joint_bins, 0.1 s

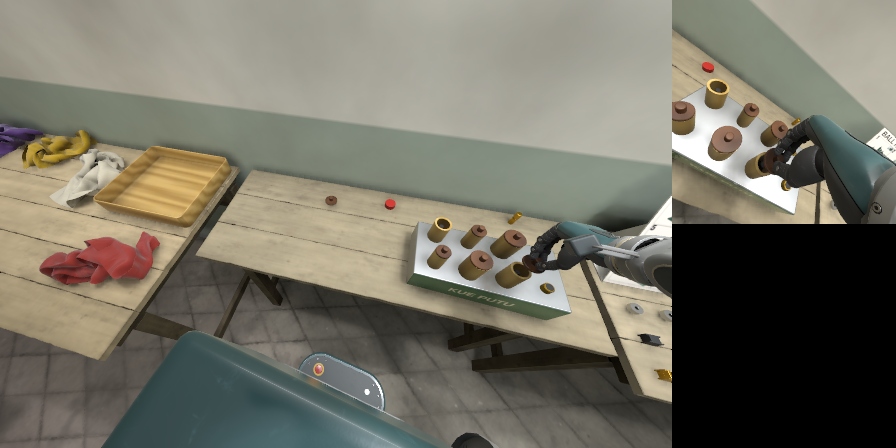R joints 70 88 -72 127 65 -59 41, 458 -295 201, 0 0 -100, 100 10 0, 5, tips 16 35 124, 23 56 126, 6 54 126, -10 43 56, -22 41 51. Torso joints 709. Base. Camera 119 21 619, 53 21 -82, 36 -93 0

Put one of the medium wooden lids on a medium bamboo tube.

125 127 126 128 123 131 130 0 128 128 128 128 128 128 128 128 128 128 128 128 128 128 128 128 128 128 128
